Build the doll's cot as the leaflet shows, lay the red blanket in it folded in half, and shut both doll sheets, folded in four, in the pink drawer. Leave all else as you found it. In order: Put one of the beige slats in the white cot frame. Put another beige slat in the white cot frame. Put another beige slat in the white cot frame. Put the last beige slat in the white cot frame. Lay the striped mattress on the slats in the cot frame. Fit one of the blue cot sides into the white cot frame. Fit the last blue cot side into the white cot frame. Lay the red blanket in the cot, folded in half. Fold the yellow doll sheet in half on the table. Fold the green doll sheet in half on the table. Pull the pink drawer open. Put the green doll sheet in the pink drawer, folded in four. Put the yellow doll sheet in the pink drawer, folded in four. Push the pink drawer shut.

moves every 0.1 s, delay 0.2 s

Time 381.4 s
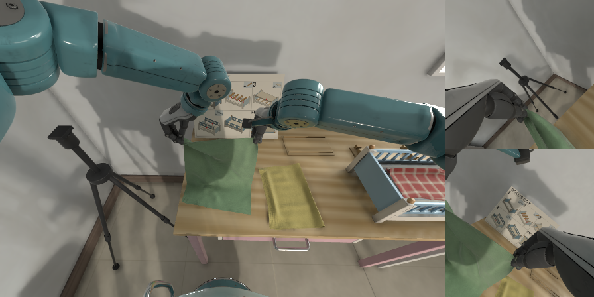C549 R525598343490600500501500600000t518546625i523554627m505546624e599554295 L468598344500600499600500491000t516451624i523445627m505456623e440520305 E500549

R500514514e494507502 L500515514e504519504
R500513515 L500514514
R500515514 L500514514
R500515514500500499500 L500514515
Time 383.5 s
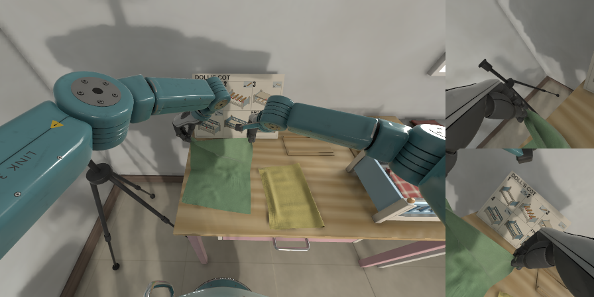C549 R525617363493600500502500600000t518546625i523554627m505546624e590563298 L469617364500600502599500489000t516451624i523445627m505456623e451546307 E500549

R503507504500504499500 L503507511505504501500e504510498
R504507504500504499500 L504507510505504501500
R504506504500503499500 L504507510505504500500
R503506504500503499500 L503507511505504500500
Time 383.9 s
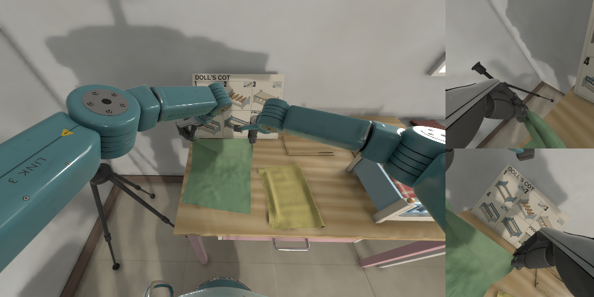C549 R527621365495600500509500600000t518546625i523554627m505546624e588564298 L471621369500600509598502483000t516452624i523446627m505456623e452551306 E500549

R503506503500504499500 L502507510505503500500
R502504502 L502504506
L501502502502501500500
L500500501
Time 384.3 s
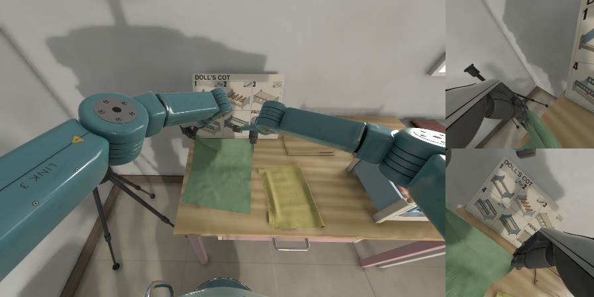C549 R528623366496600501513500599000t518546625i523554627m505546624e586565298 L472623373500599515598503478000t516451624i523446627m505456623e455553306 E500549

hold
hold
hold
hold
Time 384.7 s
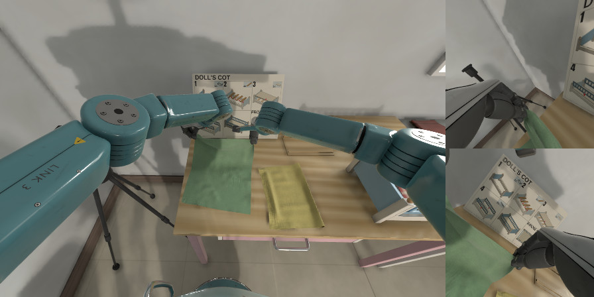C549 R528623366496600501515500599000t518546625i523554627m505546624e586565298 L472624375501598518597504477000t516451624i523446627m505457623e455554305 E500549

hold
R499501491500500499500 L498501491498500500500e488503503
R499502481 L497501482497500500500e478502505
R498502477500500498500 L496501479497500500500e476499504
R498502477 L496501478496500500500
R498503478499500498500e505500498 L496502478496500500500
